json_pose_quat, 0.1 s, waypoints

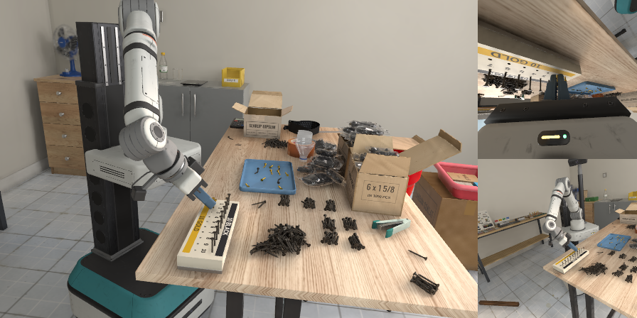R 538 -279 48, 28 59 -76, -90 44 0, 2. Base. Camera 969 -876 412, -48 81 -33, 85 52 4
{"arm": {"position": [0.538, -0.279, 0.048], "rotation": [0.294, -0.497, 0.795, 0.187], "gripper": 0.002}, "base": [0.000, 0.000, 0.000]}

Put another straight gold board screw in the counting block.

{"arm": {"position": [0.537, -0.279, 0.047], "rotation": [0.293, -0.500, 0.793, 0.186], "gripper": 0.000}, "base": [-0.001, 0.000, 0.000]}
